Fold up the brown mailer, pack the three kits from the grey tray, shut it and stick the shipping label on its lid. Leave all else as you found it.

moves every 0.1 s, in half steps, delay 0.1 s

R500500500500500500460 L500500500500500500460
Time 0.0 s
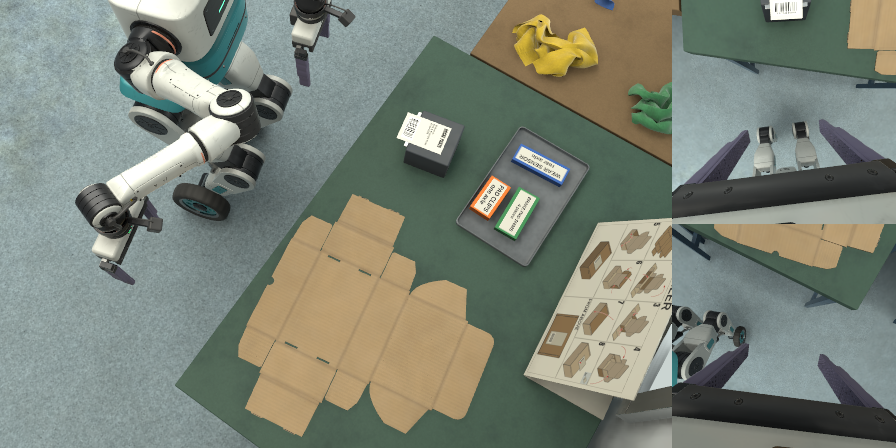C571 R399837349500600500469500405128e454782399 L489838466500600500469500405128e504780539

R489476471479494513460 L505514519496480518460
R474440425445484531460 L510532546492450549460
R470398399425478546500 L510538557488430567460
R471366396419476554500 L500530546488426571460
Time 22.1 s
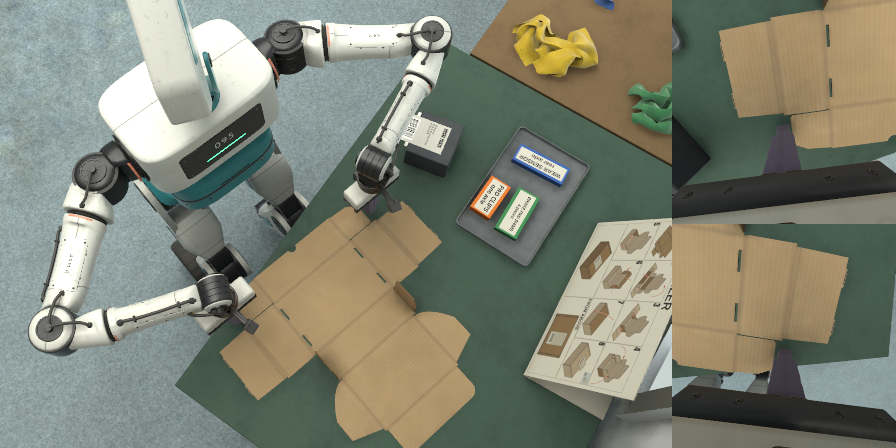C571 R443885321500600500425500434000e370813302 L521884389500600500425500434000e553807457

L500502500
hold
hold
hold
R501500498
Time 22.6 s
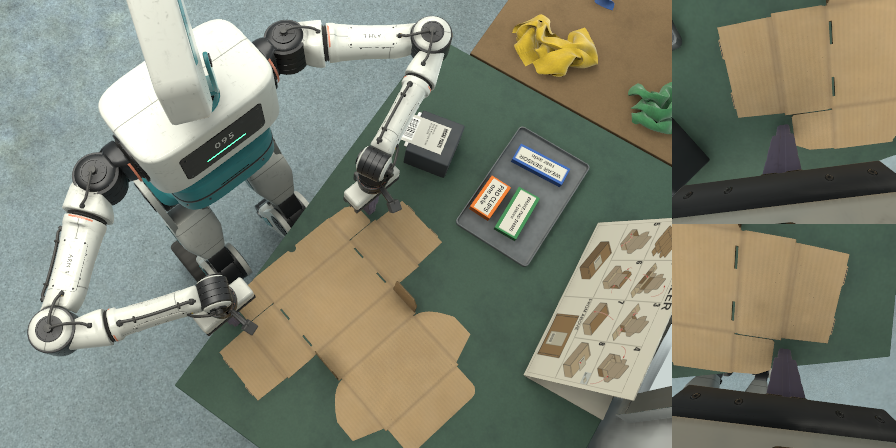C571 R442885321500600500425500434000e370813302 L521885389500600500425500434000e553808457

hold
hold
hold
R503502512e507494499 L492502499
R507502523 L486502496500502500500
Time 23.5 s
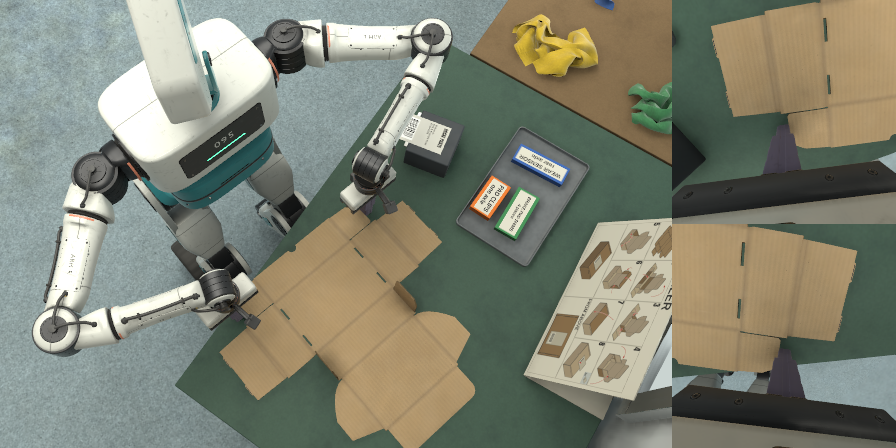C571 R444885324500600500424500435000e372812301 L519885389500600500424500435000e553807456

R505470504 L495470496
R508468506 L492468494
R511468509 L489468491
R513470510 L488470488
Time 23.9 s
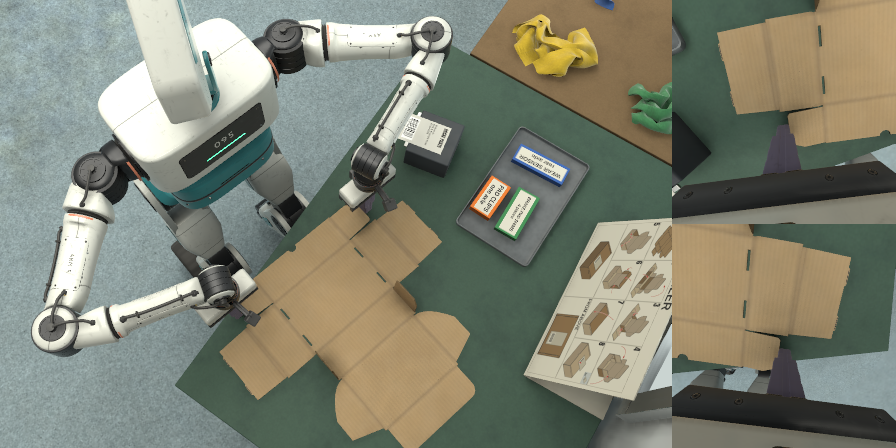C571 R444879325500600500424500434000e373810301 L519879389500600500424500435000e553805455

R513474510 L488474488
R509482508 L491482492
R497498497 L502496501
R484512486 L517510512
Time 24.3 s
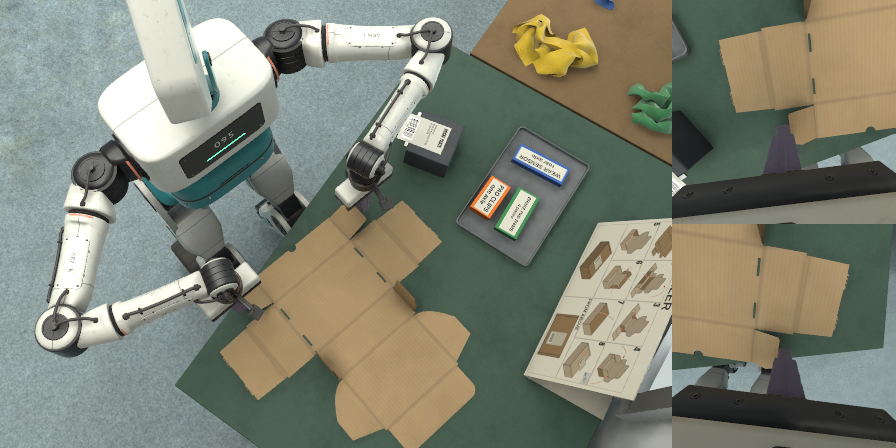C571 R446874326500600500424500434000e376808301 L517874387500600500424500435000e552803453

R478518481 L522518519
R478520481 L520522520
R488538488 L512538512
R498554499 L502552501
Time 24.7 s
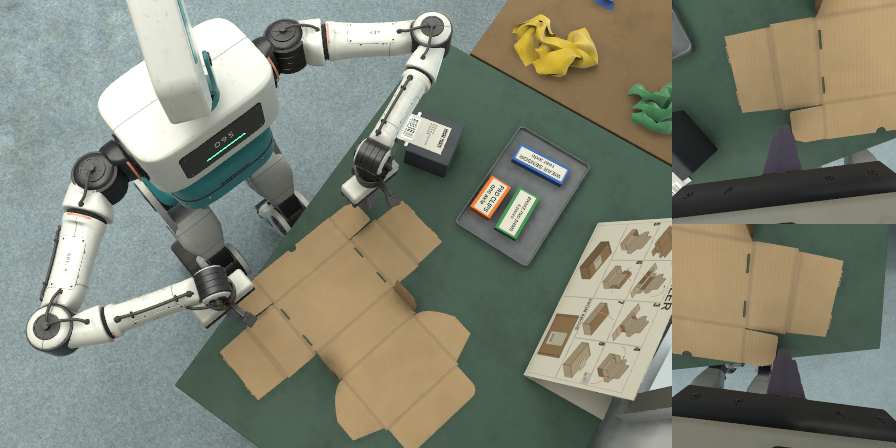C571 R442878323500600500425500434000e370811302 L521878390500600500424500435000e553806459

R508538506 L494538493
R513510510e519498497 L487512490
R511486509 L489486491
R509472508 L491470492e499480488
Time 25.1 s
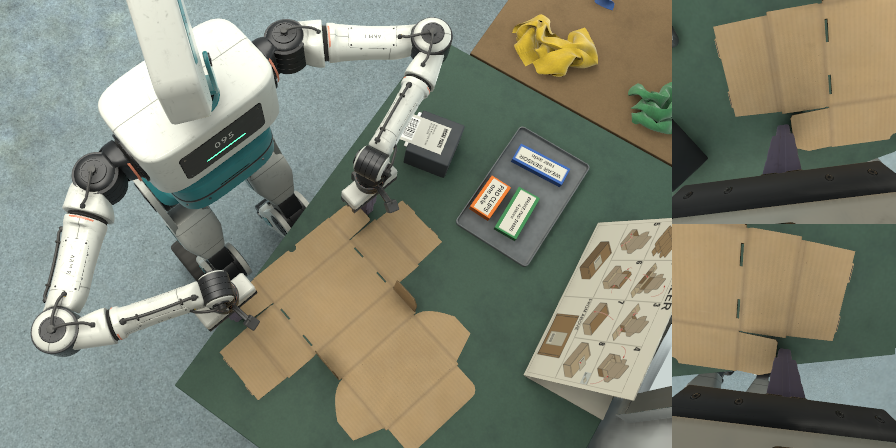C571 R444885324500600500425500434000e372813301 L519885389500600500424500435000e553808456

R512464512 L488464488
R515462515 L482464486
R525462522508500492500 L477462479492500508500
R532464527513500486500 L468464473487500514500
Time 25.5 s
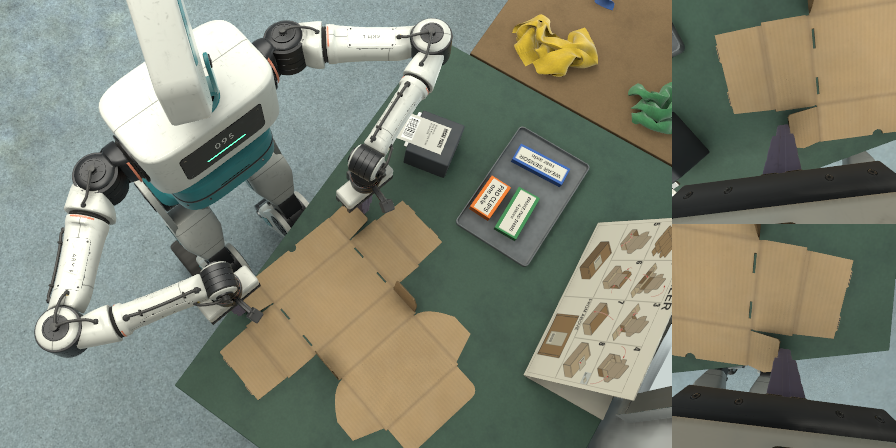C571 R447876327501600501425501434000e375809301 L516876386499600499424499435000e552804453

R538470532514500482500 L462470468486500518500
R541478536514500482500e498498499 L460478463486500518500
R541490536516500483500e498500499 L460490463486500518500
R541500536516500483500 L459500464483500519500
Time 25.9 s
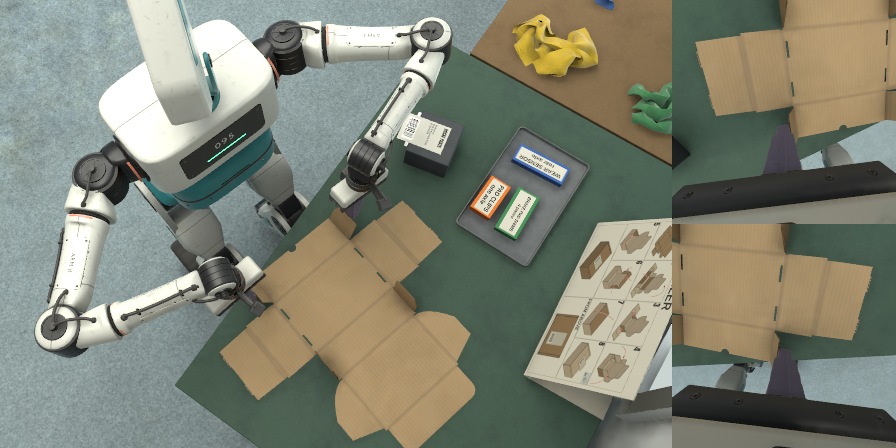C571 R454871333512599510425515435000e375809301 L509871380488599490425485436000e552804453

R540510533516500483500 L461510465483500519500
R538520532514500482500 L463518469486500518500
R535530529511500485500 L465530470490500513500
R530538526508500491500 L468538473492500508500
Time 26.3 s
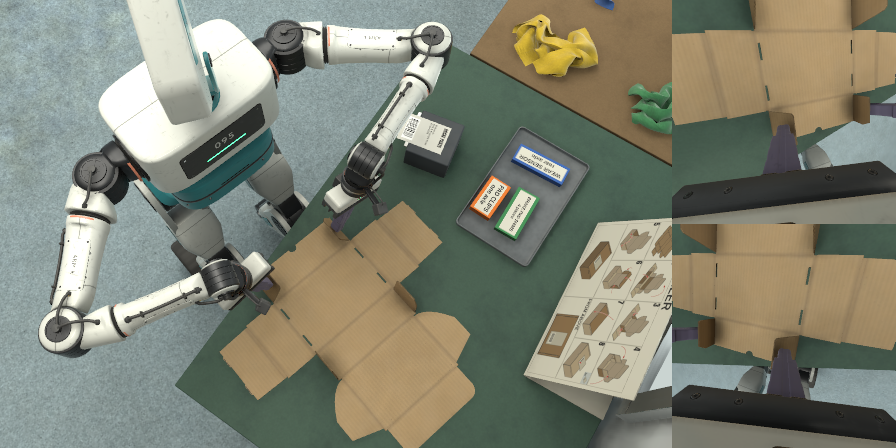C571 R463872340524595521428532438000e376813301 L500873373475595479428468438000e553808453

R523542521 L476542481496500505500
R515538515 L484538486
R508528508 L492528492
R503520503 L495520496
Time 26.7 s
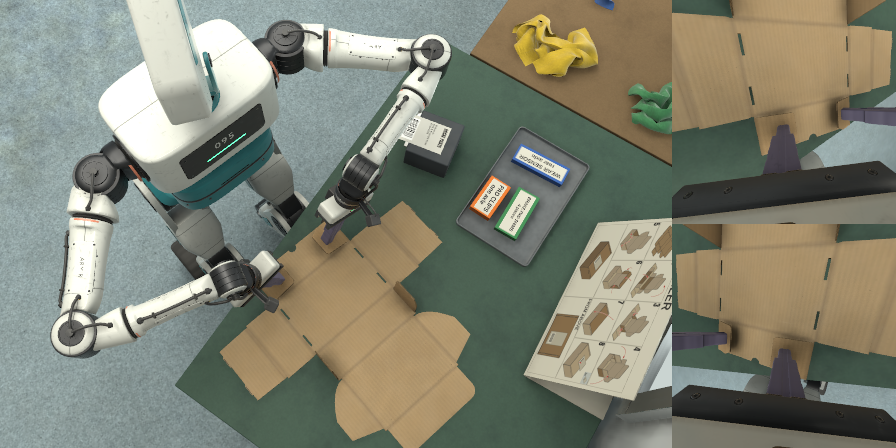C571 R468881345528593525430537439000e379818301 L495881368471593476430463440000e552813449

R502510501
hold
hold
R497466497505504498500 L500488496
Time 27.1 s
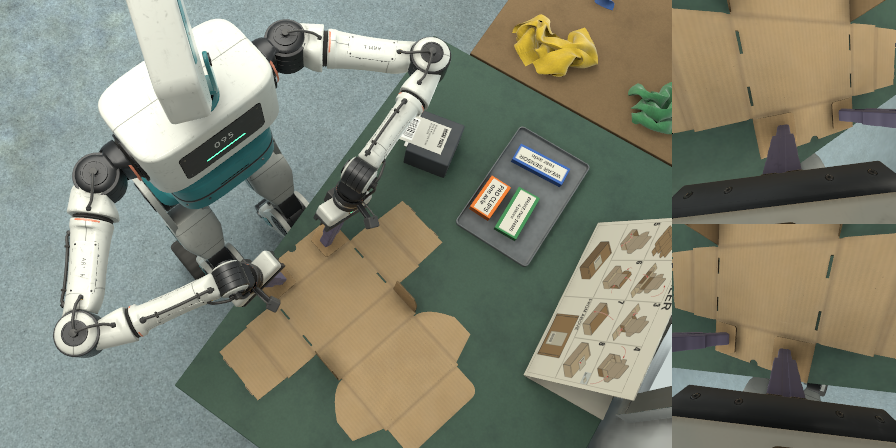C571 R468882345528593524430537439000e380819301 L495882368472593476430463440000e552814448

R492426492511512496500 L502468490e501478494
R490414489524528491500 L506454481
R490424489540540489540 L510458476
R488438488549544489540 L514470467502500495500
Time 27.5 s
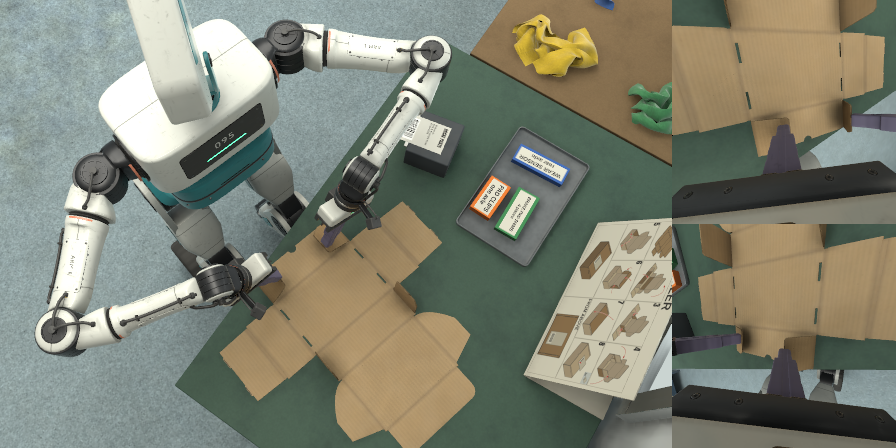C571 R467868344537588532424548456000e372816301 L496875365472593476430463440000e552810447

R490448487552544490540 L517480462505500489500
R490456487556542492540 L516488459507498488500
R490466487557538494540 L516496459508498486500
R492478488561534496540 L517502457509500484500
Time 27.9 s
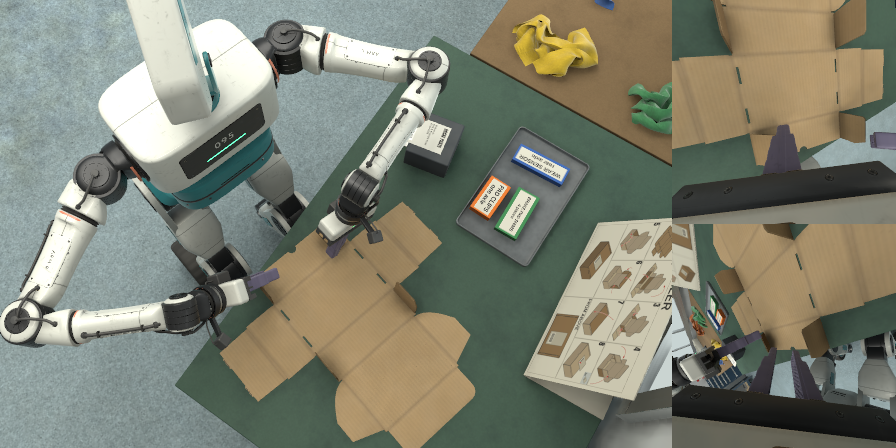C571 R464857341555568548421561505038e354817306 L499872356478596480428470438000e550807437

R494488489563532497540 L516508454509500484540
R495496491564528499540 L513514455507498484540
R496504494563524501540e478510515 L512518457507498484540
R498516495563520501522 L509524460509500484540
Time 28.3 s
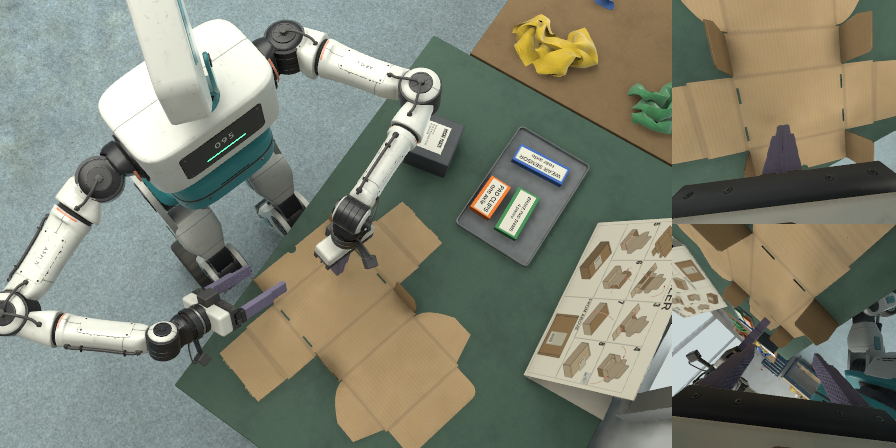C571 R463855339569541560428548550116e344821312 L502874347490599486425484436010e545804423

R500530496558514502500 L506528461509500484540
R504550502536508503500e508548506 L499532467507500484540
R508560508513502501500e512554507 L497530472506500485540
R506540507 L497518486504500491540
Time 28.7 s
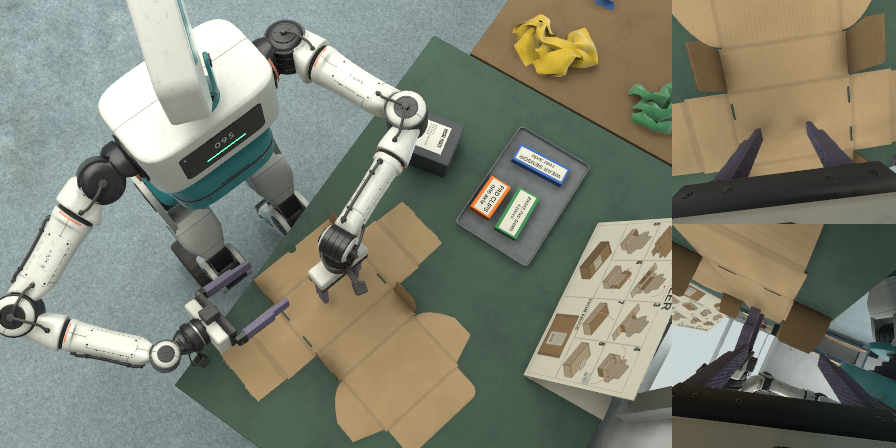C571 R464865339574520564433527569128e344830314 L503881338503600494424499435101e536805408

R504514502 L500506496502500496528
hold
hold
R502502496 L501512498
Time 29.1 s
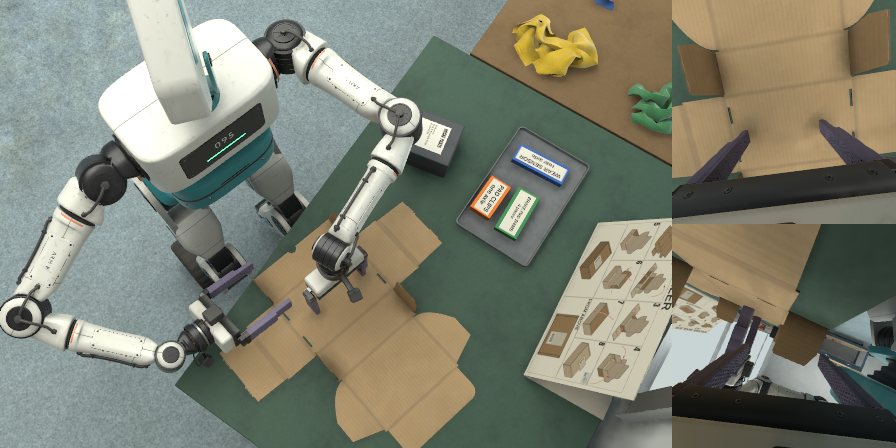C571 R464867339574520564433527569128e345832314 L502882338505600495424500435128e535805407

R505504493 L501524498
R506506492e505516502 L499528497
R506506492e505518504 L499524497
R510508487e509514500 L501526498
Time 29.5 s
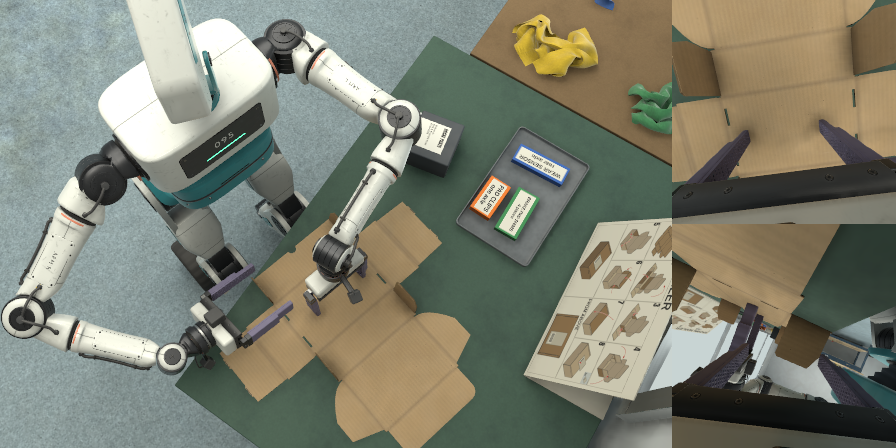C571 R465868338574521564433527569128e346833314 L503884337505600495424500435127e535807406

R517506481e514516497
R515494480503500499500e511518500
R515480476502502496500e507518503
R518474473502502495500e510518502 L500526500500500500500
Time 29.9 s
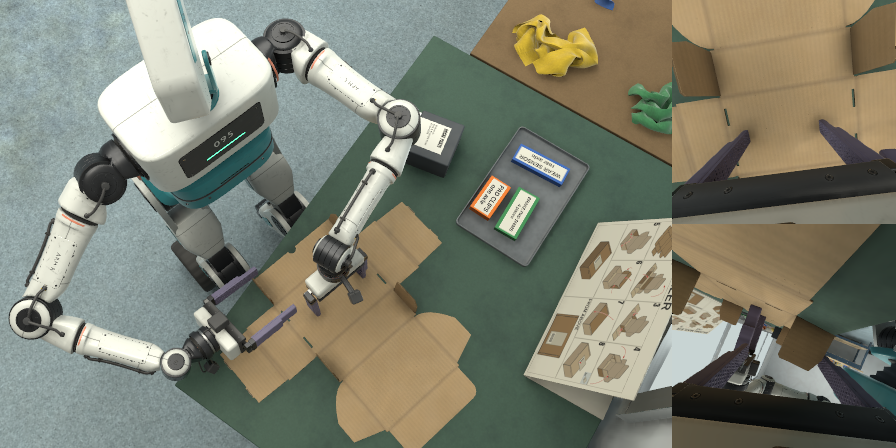C571 R467867335573519565432526569128e348837314 L503884337505600495424500435128e535807406

R522472470502502495500e515520500
R524474469502502495500e522524501
R528478466503504493500e525528502
R529482465503504493500e528528501
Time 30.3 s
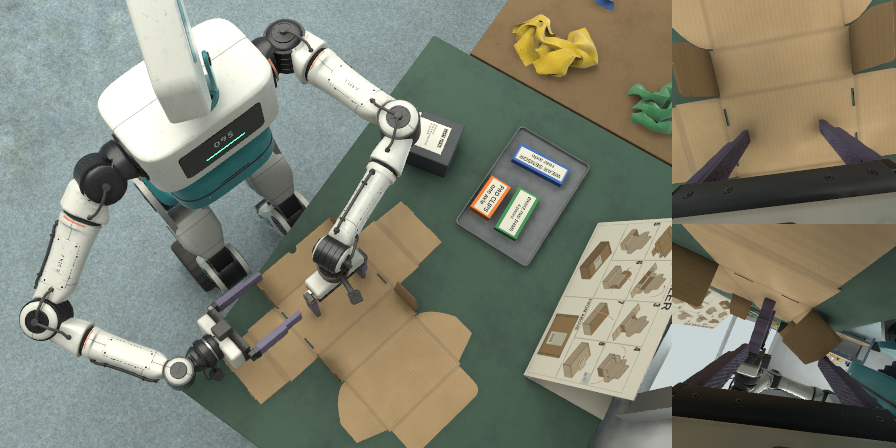C571 R471861330574515566433526569128e352841314 L503884337505600494424500435128e535807406

R527490464502502495500
R528496462502502495500
R530500461502504495500e535522500
R529506463501504494500e538528503
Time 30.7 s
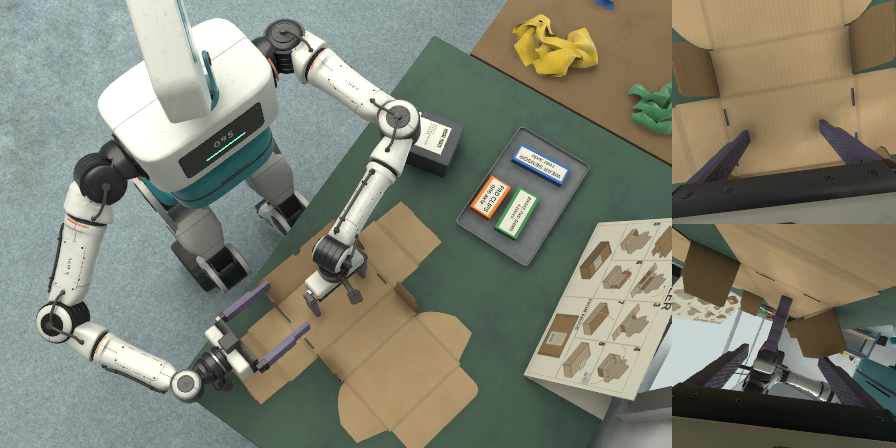C571 R476857324574509566434526571128e359846314 L503884337505600494424500435128e535807406

R528514466e539522502
R527520468
R526524470496502498500
R523528473
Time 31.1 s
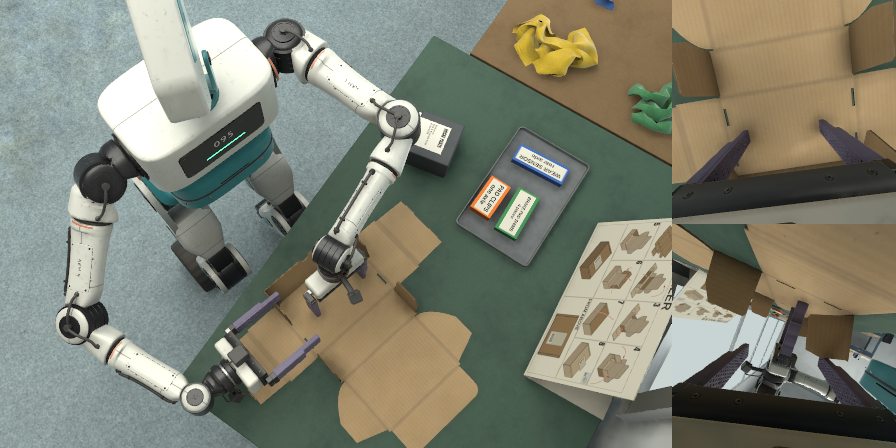C571 R481857317575506566435526572128e367850314 L503884337505600494424500435128e535807406

R521532477
R515530480
R510524487
R514500484499502508500
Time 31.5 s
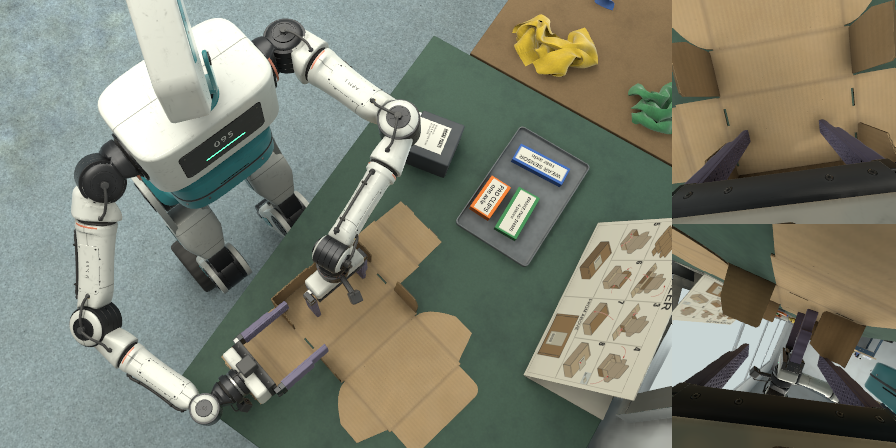C571 R485859313575505565436525572127e374851313 L503884337505600494424500435128e535807406

R521474477505502518500
R530466467515504526500
R530478465522504534500
R530496465523506536500
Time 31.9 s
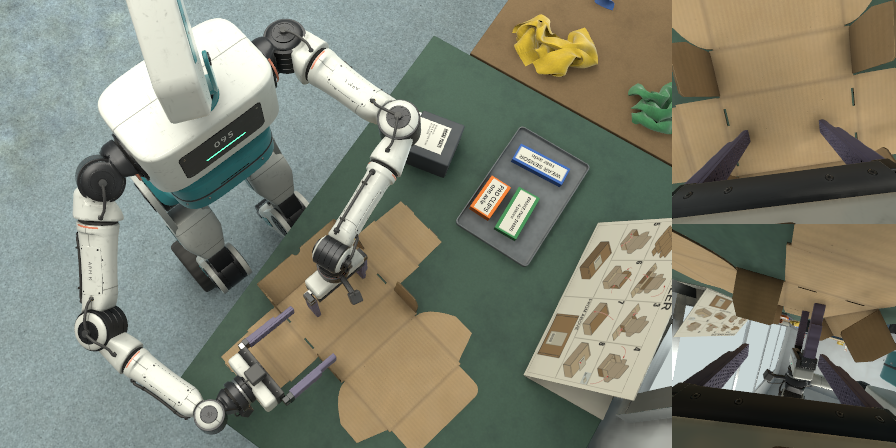C571 R490855308575511565434508575128e379847310 L503884337505600494424500435128e535807406

R532510468523508536500
R529526469523508532500
R525542472519506526500
R520558480511504516500
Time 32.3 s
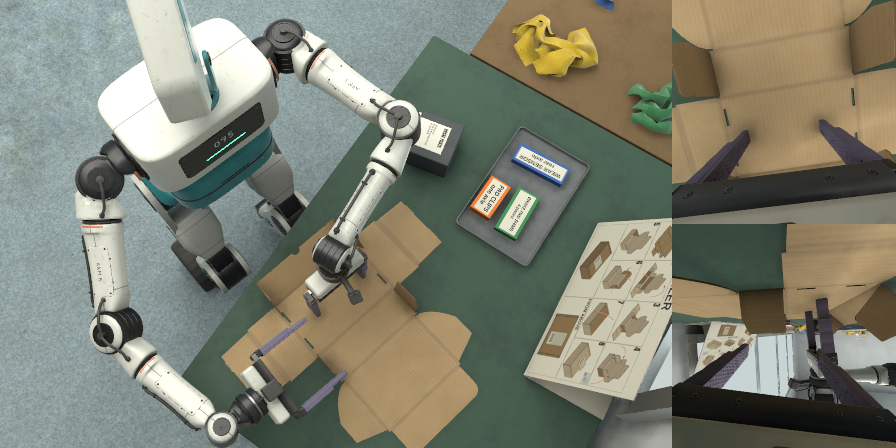C571 R496858301574519564440478577128e389841307 L503884337505600494424500435128e535807406

R511560490
R504540495
hold
hold
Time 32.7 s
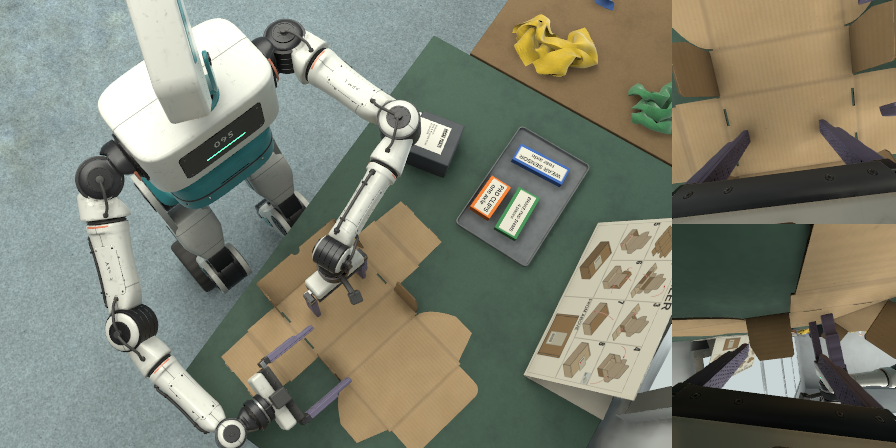C571 R498867299574520564442473576128e396843309 L503884337505600494424500435128e535807406

hold
hold
R502504496
R502506496
R502504496
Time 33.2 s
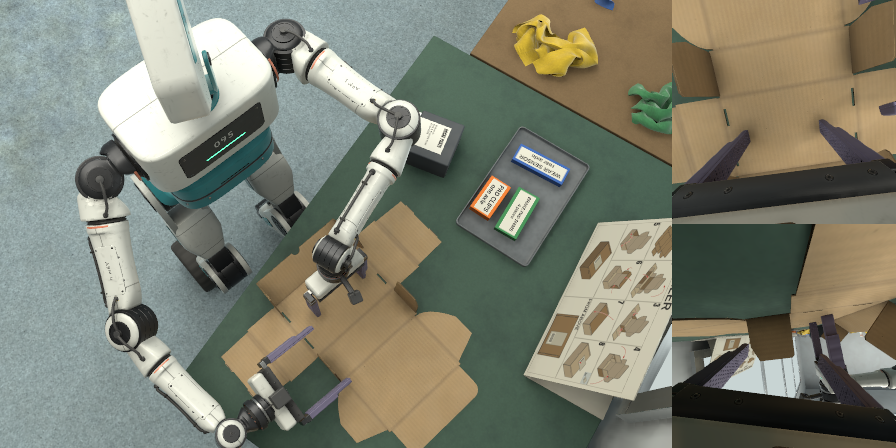C571 R498867299574521564442473577128e396842309 L503884337505600494424500435128e535807406

hold
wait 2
R502506501500498500500
R498510504500496500500
R494510508
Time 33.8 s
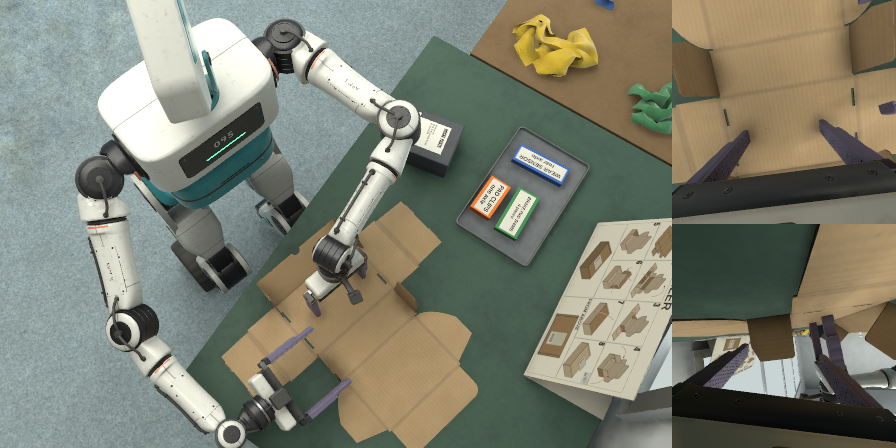C571 R498868299574521564441473576128e397842309 L503884337505600494424500435128e535807406

R488506512e474506495
R485494513503500499500e466502494
R484484517505498498500
R482478521505498498500
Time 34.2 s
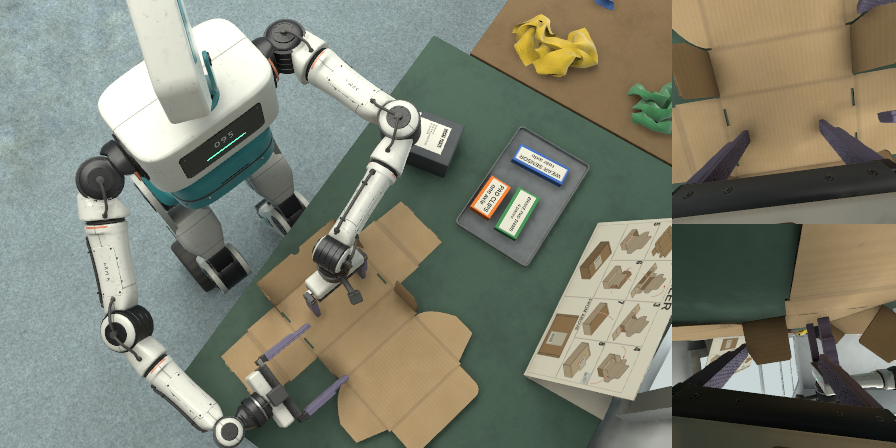C571 R496867301574520565440474576128e393843309 L503884337505600494424500435128e535807406

R479476523505498498500
R475476526508498497500
R475480528508498497500
R474486530508496497500
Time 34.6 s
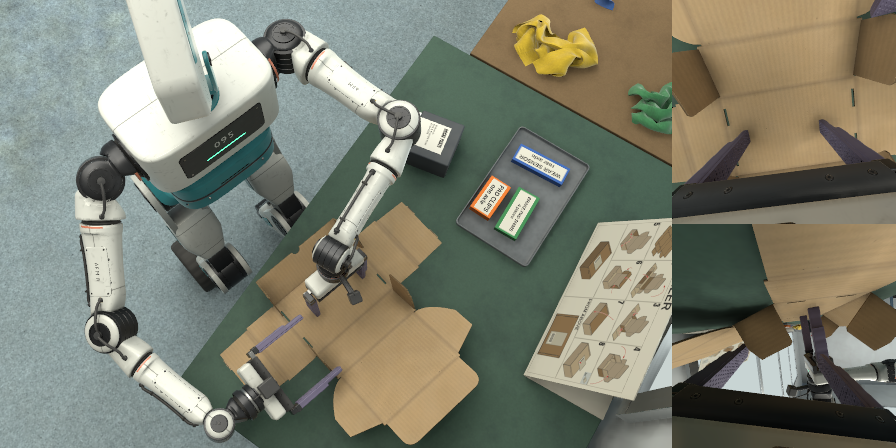C571 R492861305575516565440474576128e384844308 L502884337505600495424500435128e535807406

R473492532508496497500e463522514
R470498533508498497500
R471504531507498499500
R471510531506496501500
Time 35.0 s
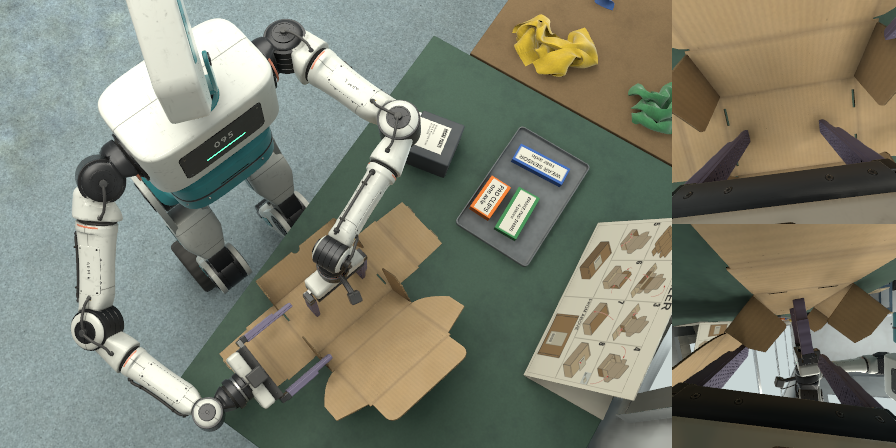C571 R487858311575509565438475575128e375848311 L502884337505600495424500435128e535807406

R474516530506496501500
R475520528
R477526527
R478530525
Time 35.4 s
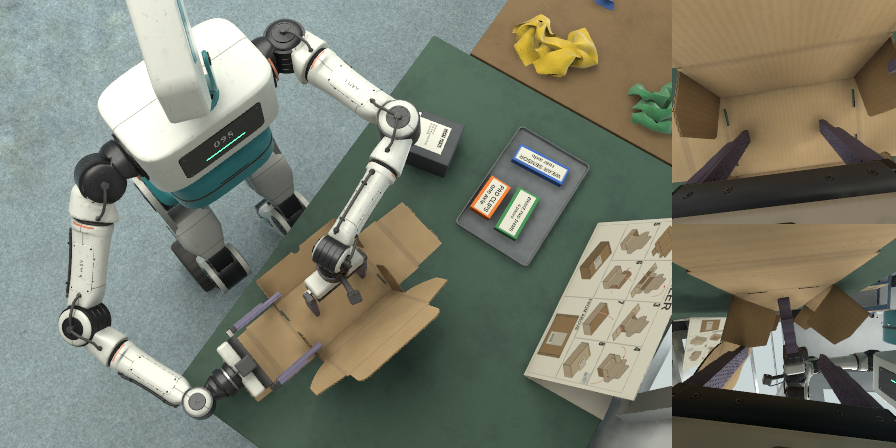C571 R481857317575506566437476574128e368850313 L502884337505600494424500435128e534807406

R479534523503498508500
R485540515496498500500
R490542507488498493500
R497536501490498498500
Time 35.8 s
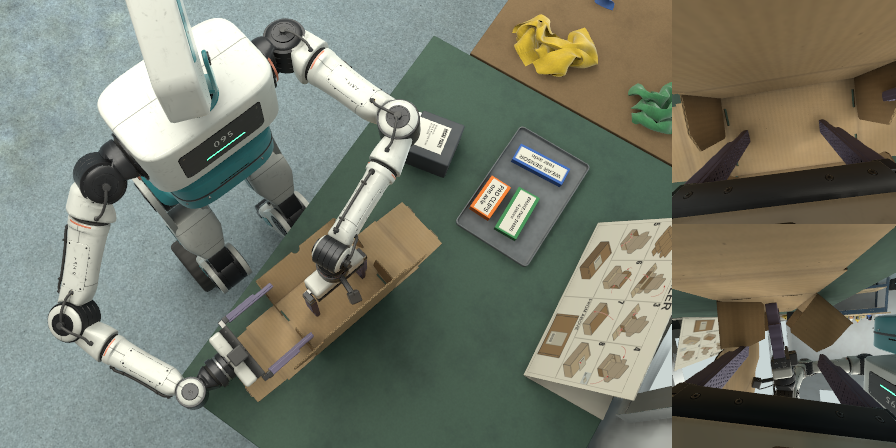C571 R477860322575505566435481574127e362851315 L502884337505600494424500435128e534807406

R501528498498500505489
R505524493504500511500
R509524489508500512475
R514526484
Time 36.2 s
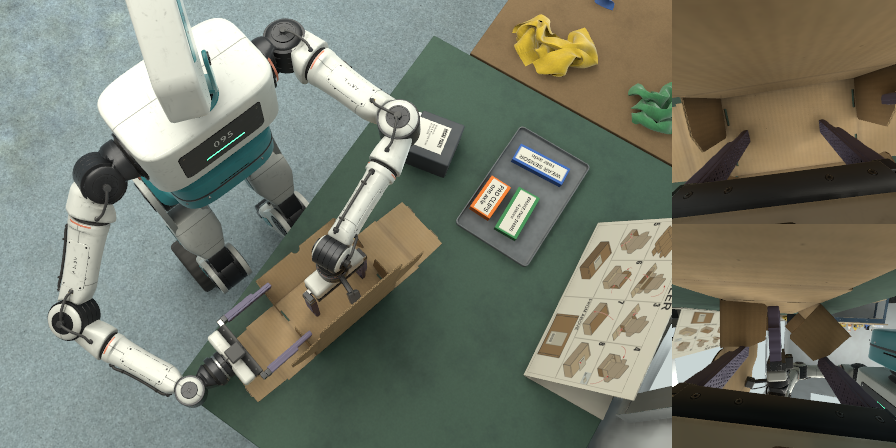C571 R476861322575505566434489575122e363852316 L502884337505600494424500435128e534807406

R513528486503500508478
R513530486499500506500
R511530490496500505488
R513534486493500501500
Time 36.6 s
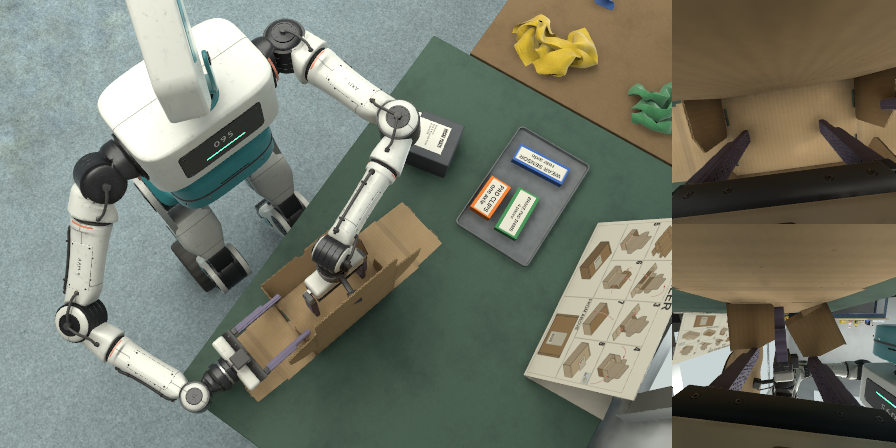C571 R479862320574505567434486574078e367852315 L502884337505600494424500435128e534807406

R509532489490500498489
R509538489486500496500
R508536491484500493493
R512538499488500497500
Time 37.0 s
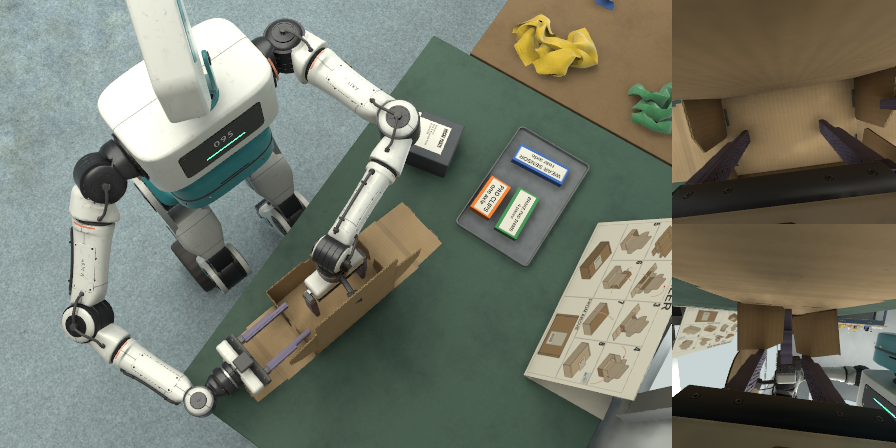C571 R481863318574505567433496575056e370854315 L502884337505600494424500435128e534807406

R516536509
R518536514
R516538514
R509536508
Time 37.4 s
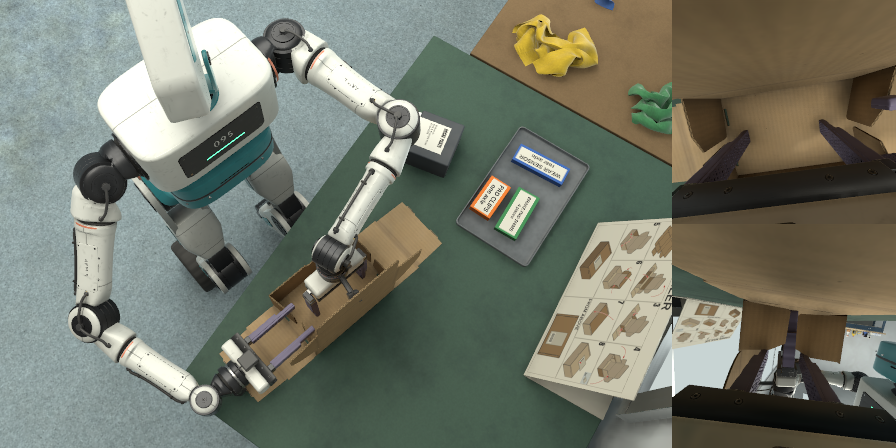C571 R484863319574504567433500575056e372855316 L502884337505600494424500435128e534807406

hold
hold
R496532505497502507503 L502472501502498501460e502478505
R494532508496504505500 L507420505502498501460e504454511
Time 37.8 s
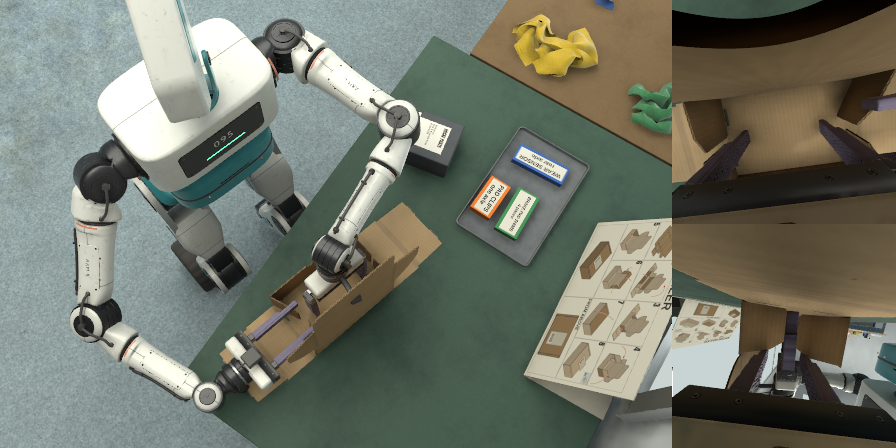C571 R485864320575504566433501575057e372855316 L502884337505600494424500435128e534807406

L521390516501500503460e514442528
L541402536
L567438556503500503460
L584472572504500502460
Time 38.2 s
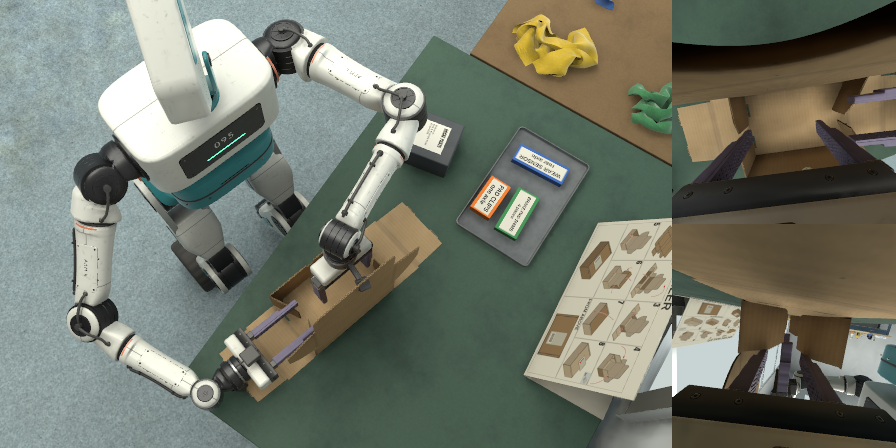C571 R485864320576504564435501576059e370856317 L509863343504600495424500435094e540796416

L593496578504500502460
L594506579504500502460e540506594
L594516580504500502460e533508595
L594520580502500501460e525514592
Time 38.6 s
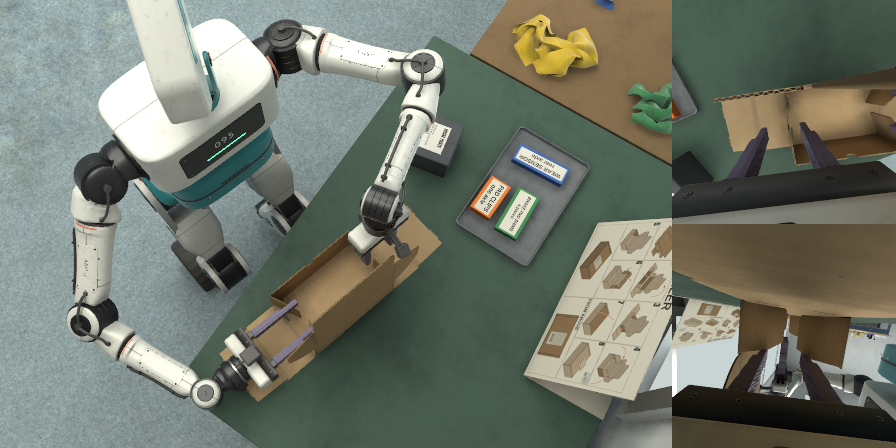C571 R485864321576504564436501576059e370856317 L527862358502600497424500435048e548797432

L593526578504500502460e518518584
L589532576504500502466
L583548569
L572566560503500499500
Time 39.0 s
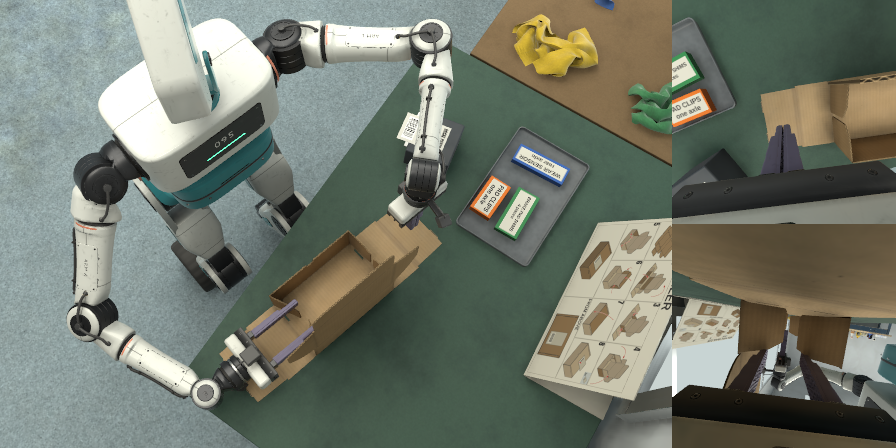C571 R485864321576504564436501576059e370856317 L547867376500600498424499435000e552801452

L544580535504500500500
L517578512
L504550502
L500516500500500500500
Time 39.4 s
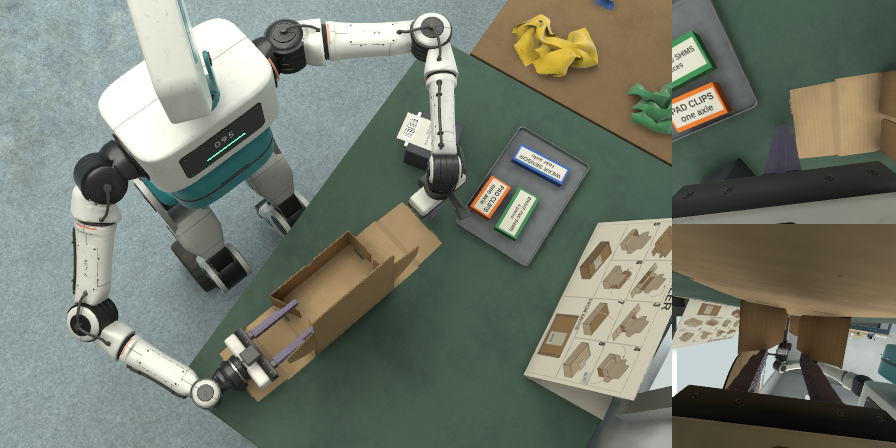C571 R485864321576504564436501577059e370856317 L557883384500600500424500435000e553808459

hold
hold
hold
L501502498
L502502496
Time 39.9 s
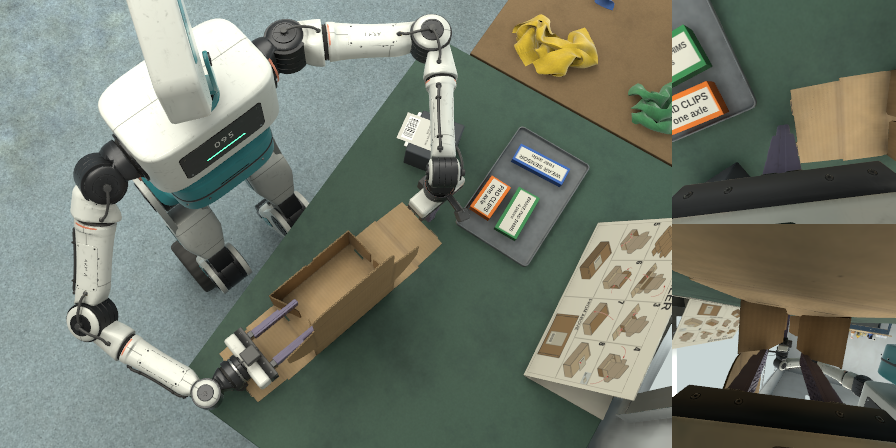C571 R485864321577504564436501577059e370856317 L557885384500600500424500435000e553809459

L502504496
hold
hold
hold
R494532504493498506504 L491502492e500490491
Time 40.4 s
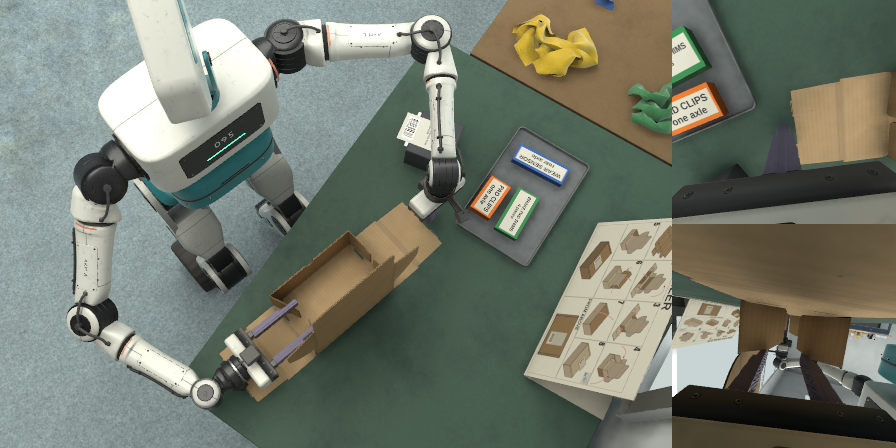C571 R485864321577504564436501577059e370856317 L557885384500600500424500435000e553809458

R494532504494496504500 L483504484e500490485
R492532503494496504500 L487502485e500500489
L493500495499500502500
R492532503 L497484497495500507500
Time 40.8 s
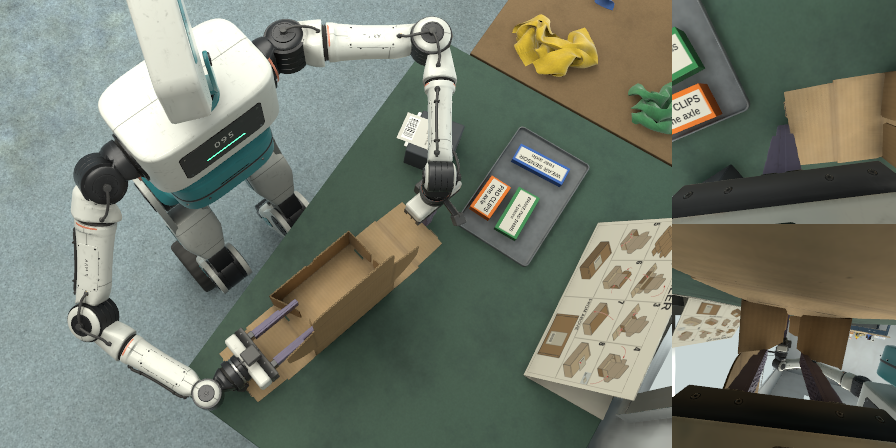C571 R485864321576504565435502576059e370856317 L555885382500600500424500435000e553808456

L495466496490500513500
L491456490482500521500
L485456485478500525500
L477456477475500526500
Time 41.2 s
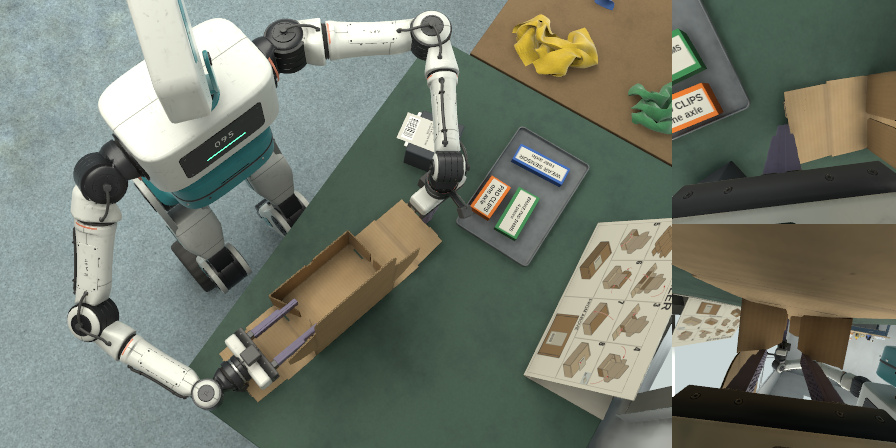C571 R485864321576504565435503576062e370855317 L554879382491599493425488435000e553807461

L471458472475500528500
L466466468476500529500
L464480467478500525500
L468504468481500522500
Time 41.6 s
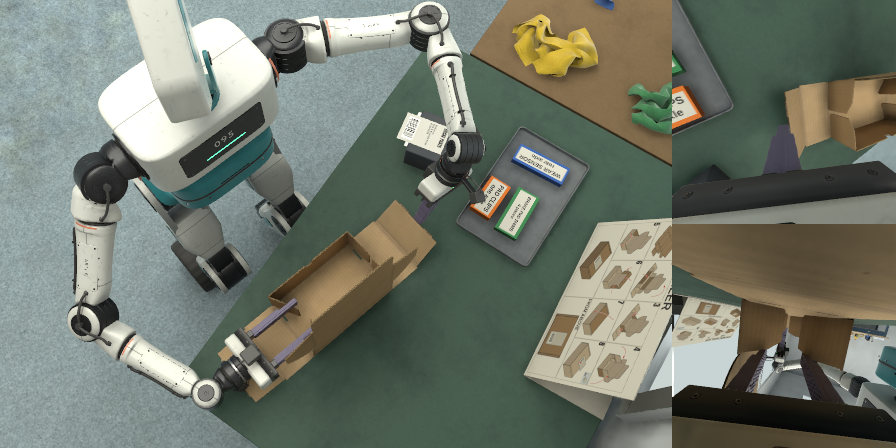C571 R485864321576504565435503576062e370855317 L548869376470592474431460440000e552809467

L471530472485500520500
L480550480487500514500
L486562487491500511500e498522504
L491558490495500507500
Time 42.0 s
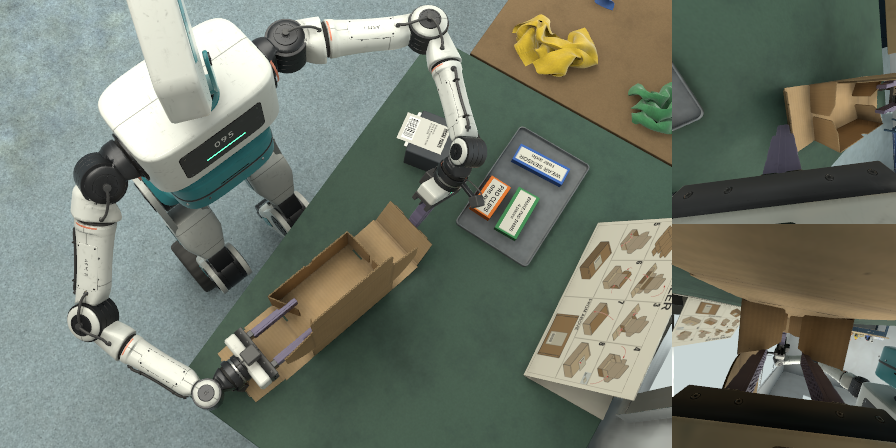C571 R485864321576504565435503576062e370855317 L543875372459584465436446445000e552813468

L491542490
L485524489
L478502486
L475476482
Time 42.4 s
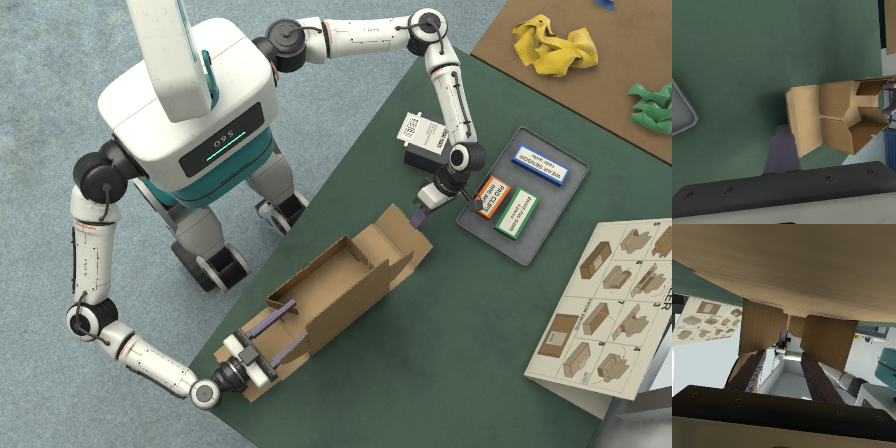C571 R484864320576505565435504576063e370855317 L542880371457582462438442447000e552815468

L476462481503500499540
L468450473500500500540
L464454467499502502540
L460466463499502502540
